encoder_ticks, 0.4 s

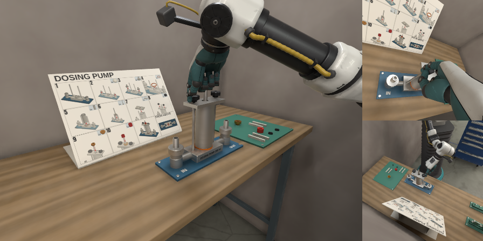R joints 37 -8 78 -41 -103 64, 549 -265 1027, -1 4 -100, 28 -96 -4, 0, tips 32 78 95, 29 104 123, 5 40 64, -10 38 59, -22 37 54. Torso joints 443. Base. Camera 542 182 1133, 11 -94 -33, -99 -12 -1
2473,1962,2937,1584,878,2772,0,32,78,95,29,104,123,5,40,64,-10,38,59,-22,37,54,443,0,0,2048

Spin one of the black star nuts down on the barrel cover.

2463,2000,2963,1617,871,2756,0,33,78,94,29,113,120,5,40,64,-10,38,58,-22,37,54,443,0,0,2048
